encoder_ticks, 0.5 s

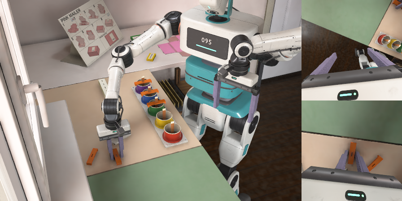R joints 76 16 -89 53 -99 80 -20, 588 -139 15, 0 0 -100, 85 -52 0, 32. L joints -24 130 42 119 -54 82 -131, 358 257 298, 0 0 -100, 0 -100 0, 128. Torso joints 381. Base. Camera 1322 710 1079, -61 -54 -58, -65 76 -3
2910,2225,1036,2653,916,2956,1817,32,1771,3523,2523,3403,1436,2978,558,128,381,0,0,2048

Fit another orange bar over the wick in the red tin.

2923,2247,1040,2711,917,2975,1906,12,1771,3522,2523,3404,1436,2978,558,128,381,0,0,2048
